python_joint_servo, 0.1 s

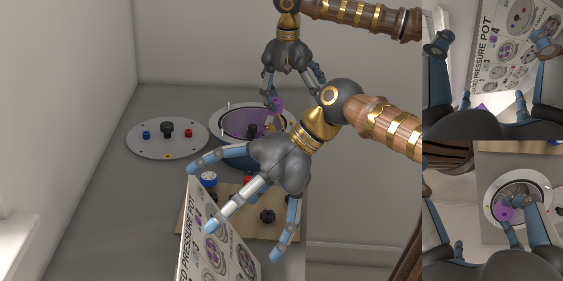R joints 13 -28 18 126 9 -99 36, 275 -410 192, 0 1 -100, 45 -89 0, 162, tips 0 -142 158, 41 0 180, 0 40 179, -140 0 160. L joints 77 48 -131 126 -2 -70 119, 556 150 291, 64 -9 -76, -54 -76 -36, 195, tips 0 110 179, 110 0 179, 0 -110 179, -110 0 179. Torso joints 630. Base. Camera 812 1158 1078, -18 -83 -52, -98 22 -2
right.servo_j([0.227, -0.485, 0.313, 2.199, 0.154, -1.730, 0.625])
right.gripper.move(0.162)
right.move_thumb(0.000, -0.142, 0.158)
right.move_index(0.041, 0.000, 0.180)
right.move_middle(0.000, 0.040, 0.179)
right.move_ring(-0.140, 0.000, 0.160)
left.servo_j([1.350, 0.833, -2.289, 2.199, -0.028, -1.213, 2.084])
left.gripper.move(0.195)
left.move_thumb(0.000, 0.110, 0.179)
left.move_index(0.110, 0.000, 0.179)
left.move_middle(0.000, -0.110, 0.179)
left.move_ring(-0.110, 0.000, 0.179)
torso.move(0.630)
base.move(0.000, 0.000, 0.000)

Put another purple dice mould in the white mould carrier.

right.servo_j([0.215, -0.461, 0.375, 2.127, 0.164, -1.689, 0.577])
right.gripper.move(0.147)
right.move_index(0.035, 0.004, 0.178)
right.move_middle(0.004, 0.034, 0.177)
left.servo_j([1.350, 0.833, -2.289, 2.200, -0.028, -1.214, 2.084])
